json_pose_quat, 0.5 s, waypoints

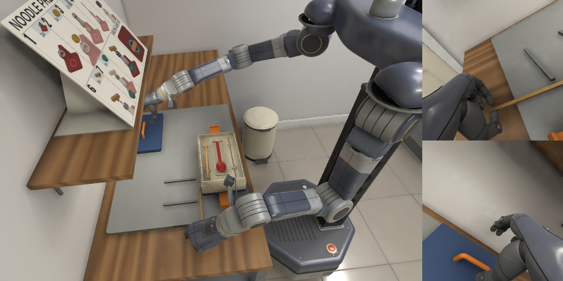R 740 -189 898, 42 -1 -91, 91 -1 42, 81, tips 15 -1 124, 24 95 125, 6 94 125, -10 40 66, -21 39 60. L 535 285 812, 9 -16 -98, -99 -10 -7, 3, tips 17 -32 107, 19 -56 108, 7 -44 67, -10 -42 60, -21 -41 54. Base. Camera 502 597 1534, -3 -70 -72, -99 10 -5
{"right": {"position": [0.740, -0.189, 0.898], "rotation": [0.153, 0.694, 0.687, 0.151], "gripper": 0.081, "thumb": [0.015, -0.001, 0.124], "index": [0.024, 0.095, 0.125], "middle": [0.006, 0.094, 0.125], "ring": [-0.010, 0.040, 0.066], "little": [-0.021, 0.039, 0.060]}, "left": {"position": [0.535, 0.285, 0.812], "rotation": [0.032, 0.737, -0.669, 0.087], "gripper": 0.003, "thumb": [0.017, -0.032, 0.107], "index": [0.019, -0.056, 0.108], "middle": [0.007, -0.044, 0.067], "ring": [-0.010, -0.042, 0.060], "little": [-0.021, -0.041, 0.054]}, "base": [0.000, 0.000, 0.000]}

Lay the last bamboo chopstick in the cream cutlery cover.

{"right": {"gripper": 0.056, "thumb": [0.015, 0.014, 0.124], "index": [0.024, 0.083, 0.125], "middle": [0.006, 0.084, 0.125], "ring": [-0.010, 0.040, 0.067], "little": [-0.021, 0.040, 0.059]}, "left": {"position": [0.533, 0.231, 0.835], "rotation": [-0.002, 0.714, -0.699, 0.049], "gripper": 0.007, "thumb": [0.017, -0.031, 0.107], "index": [0.018, -0.062, 0.108], "middle": [0.007, -0.044, 0.074], "ring": [-0.010, -0.042, 0.063], "little": [-0.022, -0.041, 0.058]}}
